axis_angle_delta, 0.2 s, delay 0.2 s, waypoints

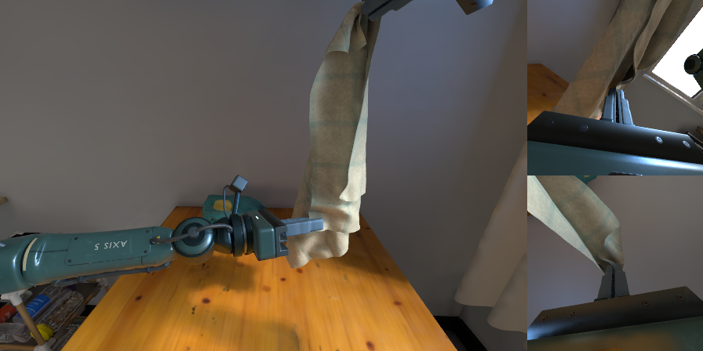R 451 -140 1342, 88 39 -25, -24 84 48, 2. L 460 -94 1016, 27 -96 -3, -92 -26 29, 2. Base. Head 0 22. Camera 122 0 1247, 93 0 -38, 0 -100 0

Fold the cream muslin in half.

right position: 0.0 -2.6 -1.2; rotation: 0.88 0.47 0.00 16.5; gripper: 0.3
left position: -0.2 5.8 2.8; rotation: 0.55 -0.83 0.10 24.4; gripper: 0.3
base: 0.0 0.0 0.0
head: 0.0 0.3
